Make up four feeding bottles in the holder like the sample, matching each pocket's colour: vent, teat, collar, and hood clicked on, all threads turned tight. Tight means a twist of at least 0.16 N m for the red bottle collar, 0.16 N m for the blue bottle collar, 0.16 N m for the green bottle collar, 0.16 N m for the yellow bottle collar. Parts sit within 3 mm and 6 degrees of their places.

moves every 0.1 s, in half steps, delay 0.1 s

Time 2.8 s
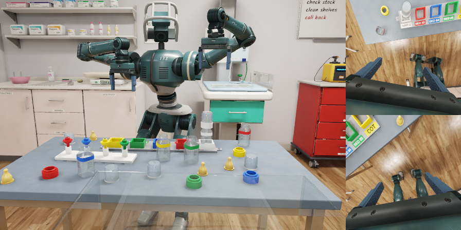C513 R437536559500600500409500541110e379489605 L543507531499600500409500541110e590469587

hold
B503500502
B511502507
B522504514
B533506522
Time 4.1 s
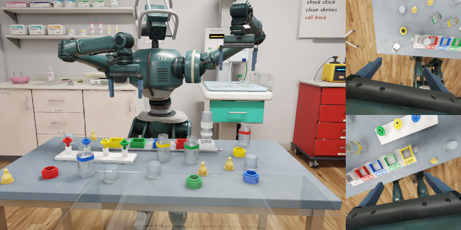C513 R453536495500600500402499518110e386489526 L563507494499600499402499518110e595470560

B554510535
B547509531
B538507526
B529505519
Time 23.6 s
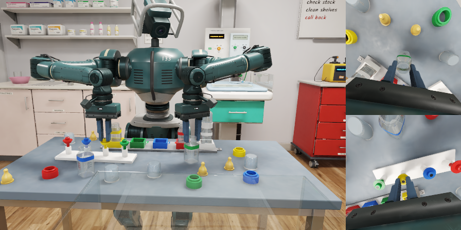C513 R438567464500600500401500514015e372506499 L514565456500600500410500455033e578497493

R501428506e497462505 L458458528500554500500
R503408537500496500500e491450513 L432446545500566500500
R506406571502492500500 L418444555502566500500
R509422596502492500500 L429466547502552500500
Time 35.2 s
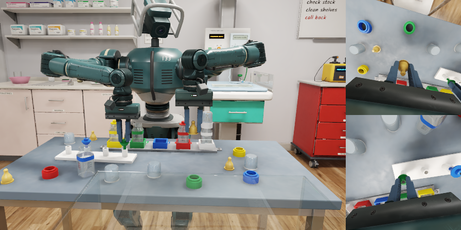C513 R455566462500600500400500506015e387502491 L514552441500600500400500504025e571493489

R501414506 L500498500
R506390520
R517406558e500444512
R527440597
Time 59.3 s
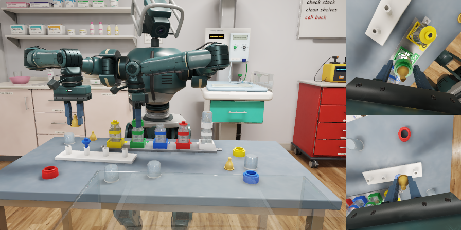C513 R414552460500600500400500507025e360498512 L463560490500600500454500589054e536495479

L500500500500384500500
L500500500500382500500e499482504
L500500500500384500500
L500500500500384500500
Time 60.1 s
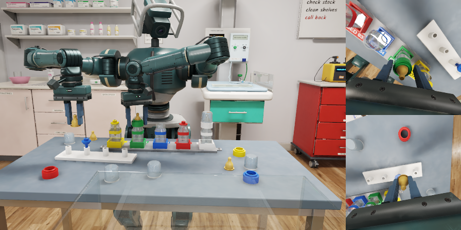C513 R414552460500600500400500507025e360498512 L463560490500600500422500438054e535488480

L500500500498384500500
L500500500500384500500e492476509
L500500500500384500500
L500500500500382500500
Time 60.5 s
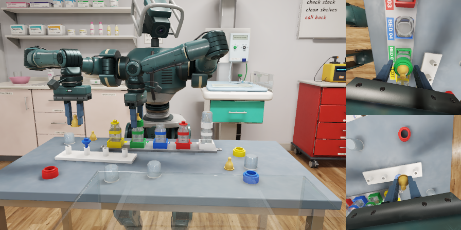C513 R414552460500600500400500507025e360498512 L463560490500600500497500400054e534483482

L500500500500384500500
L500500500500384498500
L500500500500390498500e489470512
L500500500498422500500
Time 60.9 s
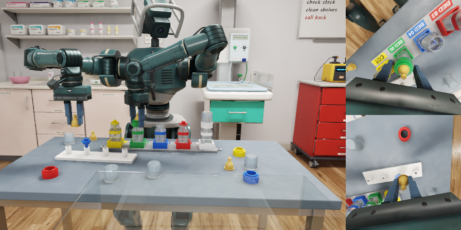C513 R414552460500600500400500507025e360498512 L463560490500600501575500434054e532478484

L500500500498458500483
L500500500500484500500
hold
hold
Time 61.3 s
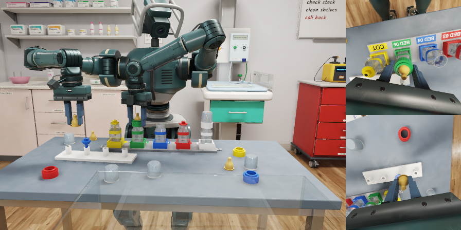C513 R414552460500600500400500507025e360498512 L463560490500600500591500458044e531476485

L500500500500508500500
L500500500500546500500
L500500502500586500490
L500500502502604500500
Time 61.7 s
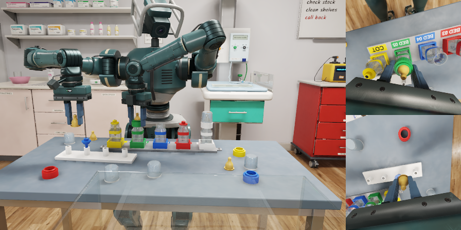C513 R414552460500600500400500507025e360498512 L463560490500600500578500438044e532478484

L500500500502608500500
L500500500502608502500
L500500500502608502500e507520493
L498500500500608500500
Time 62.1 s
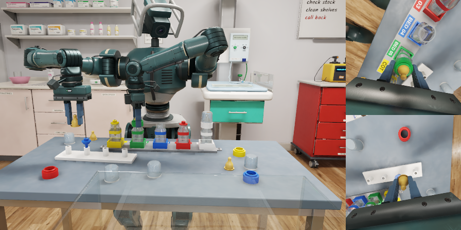C513 R414552460500600500400500507025e360498512 L463560490500600500509500400044e534484482

L498500500500608500500
L500500500500608500500
L500500500502610502500
L500500500502608502500
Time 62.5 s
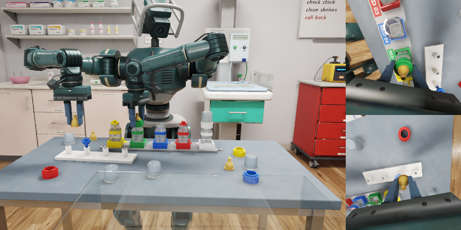C513 R414552460500600500400500507025e360498512 L463561490500600500434500425044e535489480

L498500500500608502500e505512497
L498500500500610500500
L498500500500610500500
L498502500500610502500
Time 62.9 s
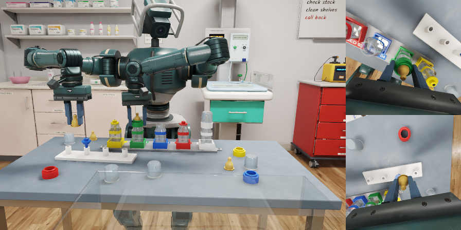C513 R414552460500600500400500507025e360498512 L463561490501600500400501497044e536492479

L498502500502610502500
L498502500502612502500e502510498
L498500500500610502500
L500500502500596500500
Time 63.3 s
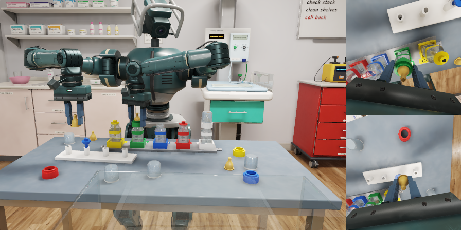C513 R414552460500600500400500507025e360498512 L463561490500600500428500569045e536495479

L500500502500578500500
L500500502500558500500
L500502502500542500500
L500502500500526500500
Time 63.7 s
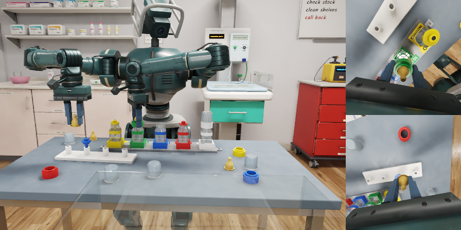C513 R414552460500600500400500507025e360498512 L463561490500600500469500595045e536496479

hold
hold
L500500500500504500514
hold
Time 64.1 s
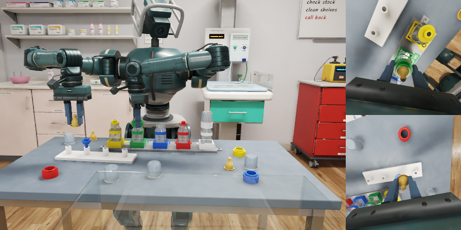C513 R414552460500600500400500507025e360498512 L463561490500600500475500597044e536496479

hold
hold
L500498500
L500480500
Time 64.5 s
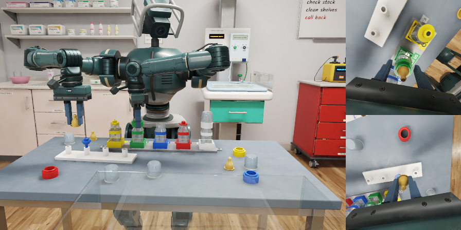C513 R414552460500600500400500507025e360498512 L463561490500600500477500597058e536496479

L500456500500498500500
L500420498500482500500
R504500503 L509398494500464500481
R520498522 L544428474500456500500e550456516
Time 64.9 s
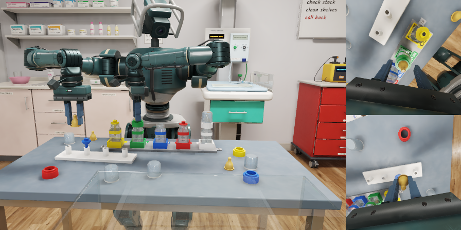C513 R414552460500600500400500507025e360498512 L463548490500600500468500595058e538488480

R541496547 L581476451500454500500
R565492574 L606514440500454500500
R579490592e512480490 L609532436500456500500
R582492598 L606538438500458498500
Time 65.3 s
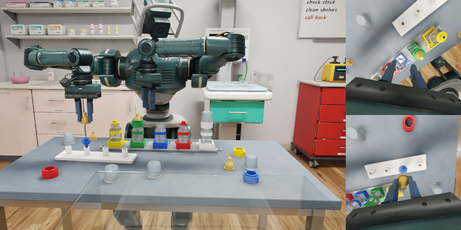C513 R425551473500600499400500506025e361496511 L481544479499600500438500578039e559489485

R577494593 L609540436500456498500
R559506569 L609540436500456498500e582526537
R536514542 L607540436500456500500e572522539
R516512522 L607540434500456500500e563522539
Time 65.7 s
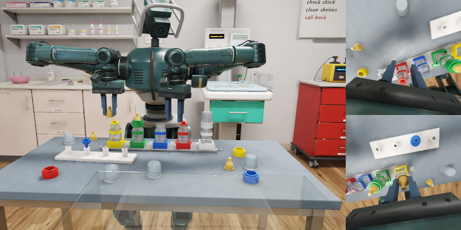C513 R439551490500600499400500506025e367494506 L505552466500600500415500553039e577495493

L609538436500456498500
L608538438498456498500
L606538438498456500500
L593538445500456500500
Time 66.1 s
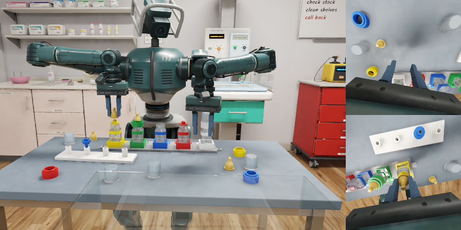C513 R440552492500600500400500507025e367494506 L529561452500600500402500522039e587501500

L577538454500458498500
L549532469498466498500
L528524483498474500500
L511512494
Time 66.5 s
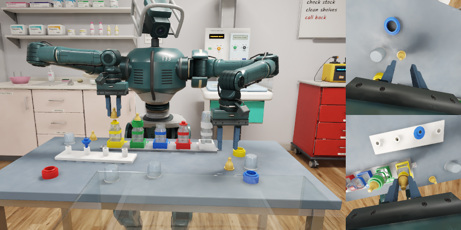C513 R440552491500600500400500507025e367494506 L543568443500600500400500494039e589504502

L502504498500496500500
hold
hold
hold
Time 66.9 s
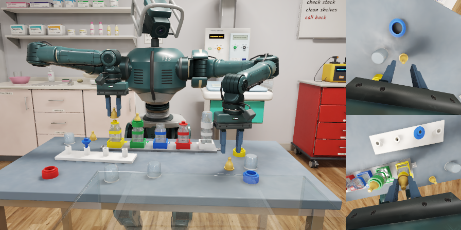C513 R440552492500600500400500507025e367494506 L544570443500600500401500490039e589504502

hold
L498498500
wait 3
R502504502 L500522500
R503508505 L500544498e493508493
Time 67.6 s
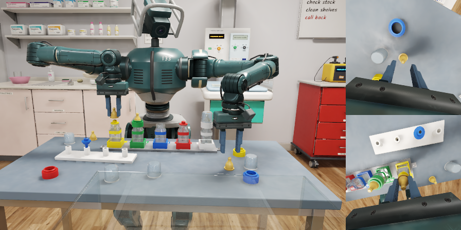C513 R440552492500600500400500507025e367494506 L544570443500600500401500490039e589505502

R502514502 L500554500
R500518500 L500550500
R500516500 L500538500
R500512500 L500522500498500500482
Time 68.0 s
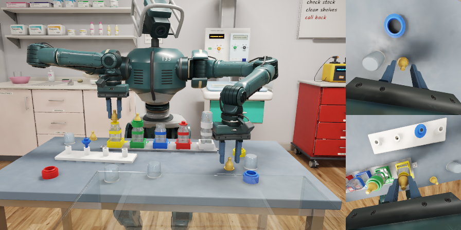C513 R441555492500600500400500507025e367496505 L544581442500600500401500490039e588508500

R500508500
R500506500500500500514 L500502500500500500500
hold
L500500500
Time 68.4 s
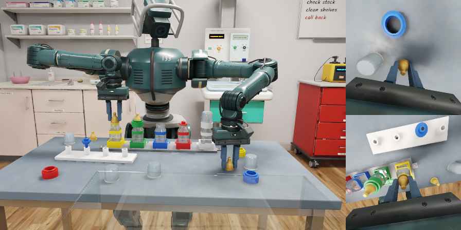C513 R441557492500600500400500506036e367496505 L544582442500600500401500490025e588508500

hold
R500496500 L499496504500500500494
R500478500 L489480514500502500500
R500456500 L476458530500504500500
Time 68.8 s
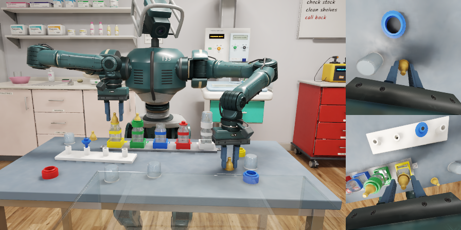C513 R441556492500600500400500506039e367496505 L544582443500600500401500490025e589508501

R498420500 L456440556500504500500
R493402493500500500488e499452516 L439432578500504500500
R471448463e486480520 L432430586502504500500
R449512430e474518519 L429428588502504500500
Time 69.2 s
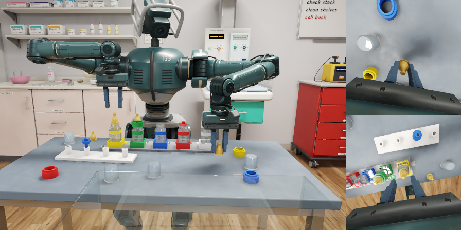C513 R439540490500600499400500506029e366489508 L533569456500600499400500493025e591502503

R435558416 L430430586502504500500
R435574416 L429432588502504500500
R443574427 L429442590502504500500
R453568441 L432458584502504500500e462466474
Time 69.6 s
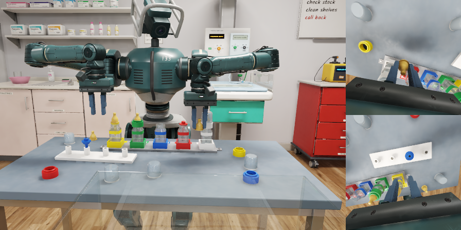C513 R426551473500600501400500507027e361498510 L518554475500600499400500496025e587495501

R469552461 L450484563e467472479
R484536478 L467504542502502500500e479488483
R496518491 L483508521
hold
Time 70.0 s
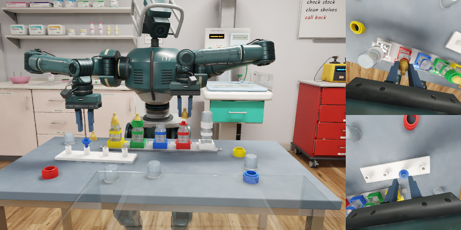C513 R421561466500600500400500506027e361502510 L508551488500600500400500498025e582491497

R500500500
hold
hold
hold
R500510500 L502504500
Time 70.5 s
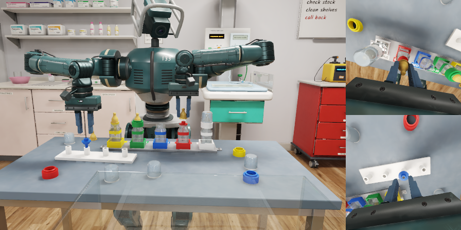C513 R421561466500600500400500506027e361502510 L508551488500600500400500498025e582492497

R498522500 L502510500
R498528500 L500516500
R500526500 L500518500
R500518500 L500516500
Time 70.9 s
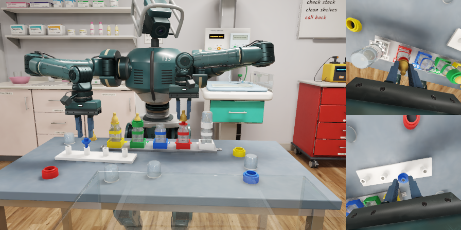C513 R420567466500600500400500507027e361504510 L508554488500600500400500498025e582493497

R500510500500500500485 L500514500
R500506500 L500510500
L500506500498500500514
hold
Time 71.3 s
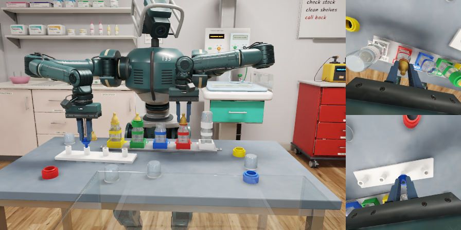C513 R420568466500600500400500507015e361505510 L508556488500600500400500498029e582494497

hold
R500500500500500500496
R500496500 L500496500
R500472500 L500480500
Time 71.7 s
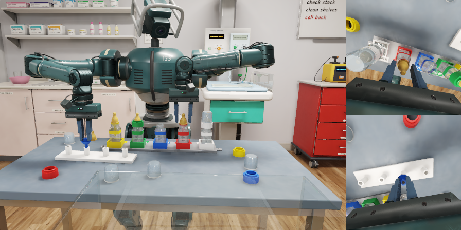C513 R420568466500600500400500506015e361504510 L508556488500600500400500498039e582494497

R502440500 L500458498
R509408504e504454503 L507424497500496500500
R525388509 L520402494500492500519
R561404522 L561434482500490500500
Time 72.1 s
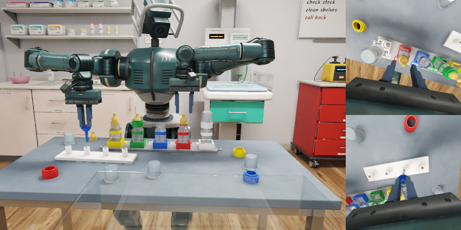C513 R423549466500600500400500507015e362496510 L510541487500600499400500495042e584488500

R597434536 L602486470502488500500e574522570
R616452540 L624516464502488500500e576538581
R620456543 L624526464500490500500e567542583
R618460544 L615544466500490498500
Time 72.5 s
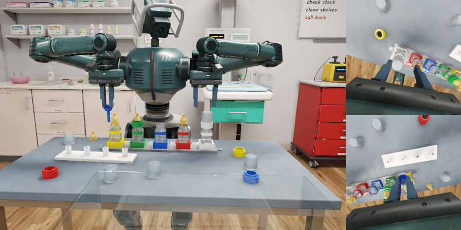C513 R446537475499600500400499506015e376487500 L534541480499600500401499487058e599495517

R618466542 L606564468500490498500
R622482543e599468463 L598584471500490498500
R621500545e604474468 L585596474498490498500
R610524541e599492473 L558594483498490500500
